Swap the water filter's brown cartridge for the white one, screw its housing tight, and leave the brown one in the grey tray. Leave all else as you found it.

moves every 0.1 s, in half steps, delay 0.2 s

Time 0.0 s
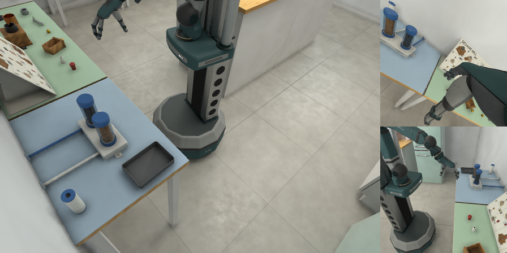C552 R427636477500600499415500448096t515488623i521606624m504606625e520555540

hold
R500494500
R500480500e500482500
R500464500e500464500
R500454500e500456500
R500450500e501458501
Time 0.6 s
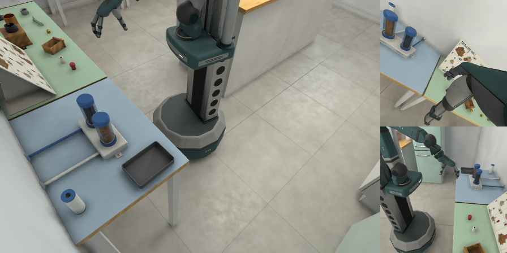C552 R427633476500600499415500448096t515488623i521606624m504606625e520554540

R500452500e501458501
R500458500e500458500
R500466500e499458499
R500478500e496462499
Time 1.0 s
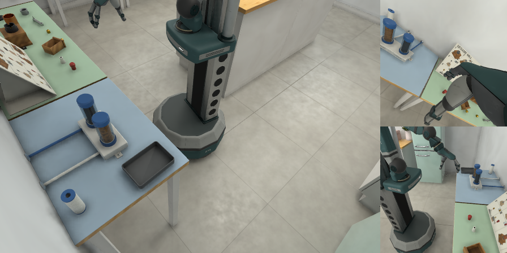C552 R427623476500600499415500448096t515488623i521606624m504606625e521545540

hold
hold
hold
hold
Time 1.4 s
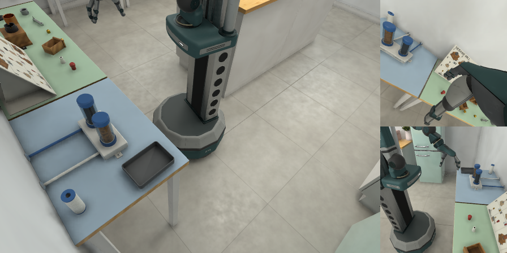C552 R427619476500600499415500448096t515488623i521606624m504606625e520537540

hold
B501500502
B503500510
B506500523
B510500535
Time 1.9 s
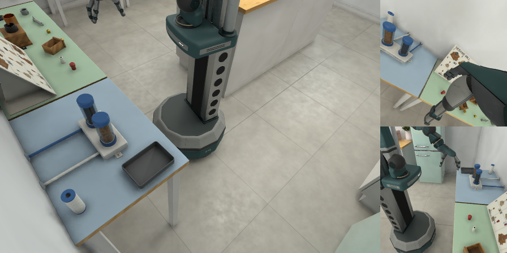C552 R427619476500600499415500447096t515488623i521606624m504606625e520538540

B514501546
B517501556
R501500499 B519501564
R501500499 B521501570
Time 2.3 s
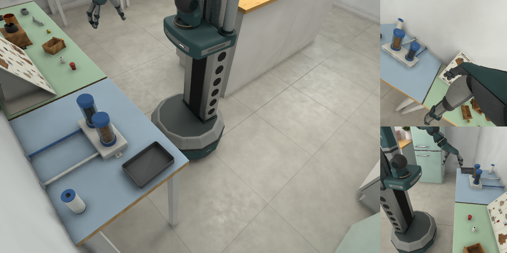C552 R430619465500600499420500439096t515488623i521606624m504606625e517538537

B522502575
B523502578
B523502577
B522502574
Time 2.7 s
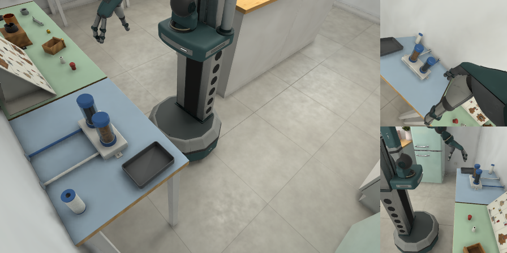C552 R440619443501600499435500424096t515488623i521606624m504606625e510538532

B521502570
B519501563
B517501555
B514501547
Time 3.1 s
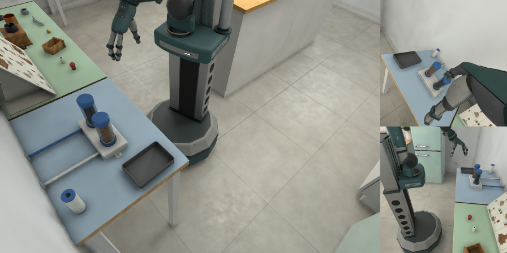C552 R456619422501600500454500411096t515488623i521606624m504606625e504538524

B511501537
B507501524
R499498501 B503500512
hold
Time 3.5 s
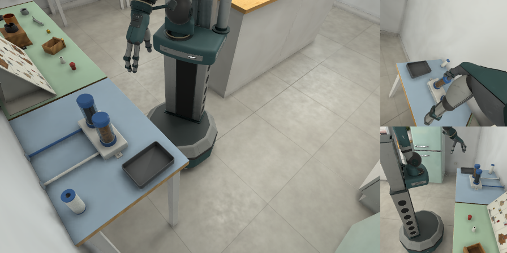C552 R469619410501600500467500406096t515488623i521606624m504606625e501538518

hold
R500500500
hold
hold
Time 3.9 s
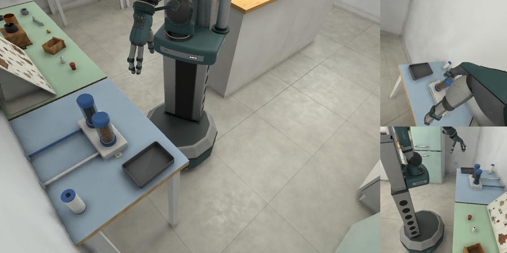C552 R470619409501600500469500405096t515488623i521606624m504606625e501538517

Rt500509501i501512494m500514497
Rt499517502i502509496m500520493
Rt499524502i502508496m500520493
Rt500524500i502508496m500515494
Rt501517499m500509496
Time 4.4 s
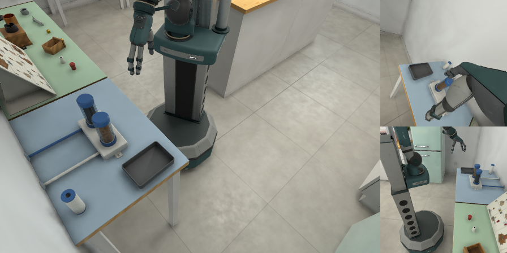C552 R470619409501600500469500405096t515497625i522611622m504618623e501538517

Ri501508496m500508497
Ri500508495m500506497
Ri500508495m500505498
Ri500508495
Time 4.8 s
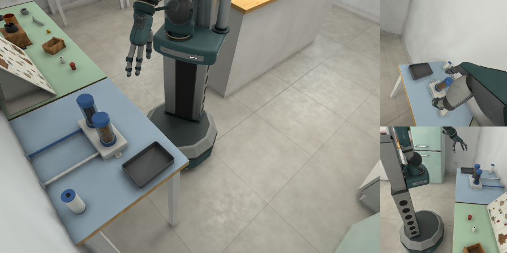C552 R471619409501600500469500405091t515520624i524618619m504634616e501538517

Ri501508494
Ri501508494
Ri501506495
R499500499500502497500
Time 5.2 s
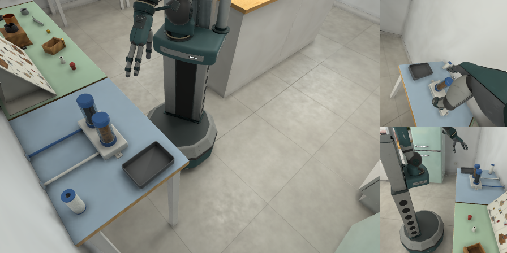C552 R471619409501600500469500405096t515521624i524627613m504639614e501538517

R497502494500514492500
R493504487500528480500
R487508476501548467500t500501500
R482512467503564458500
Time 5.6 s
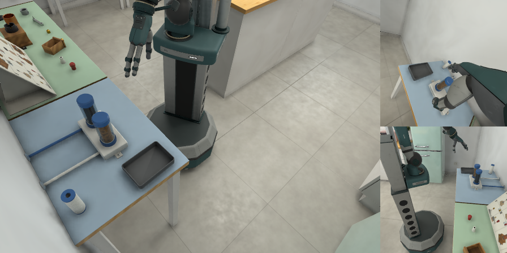C552 R470619408504600500465501406096t515521624i525632608m504639614e501538516

R475512460501576453500
R472510458501582453500
R470510456503584455500
R466512455504586456500
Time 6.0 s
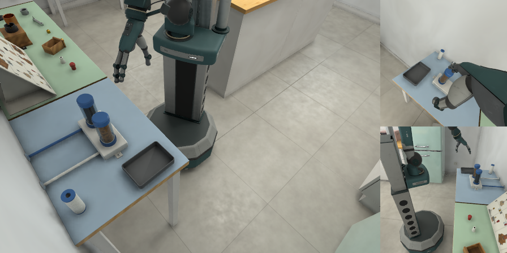C552 R468621401531595493430518431096t515521624i525633608m504639614e497536506

R462512453506586460500
R459512453506588463500
R455512452506590466500
R453514453508590469500
